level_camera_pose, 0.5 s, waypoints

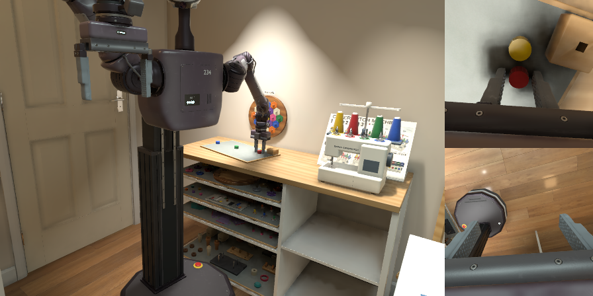R -199 50 593, 0 100 0, -71 0 -71, 110. L 234 466 1738, 0 100 0, 78 0 -62, 37. Base. Camera 1251, 1 25 97, 100 -3 0
R450512398500600500429500429110 L558617685500600500578500438037 B500500500

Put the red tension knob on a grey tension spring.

R450513398500600500429500429110 L558617685500600501578500438034
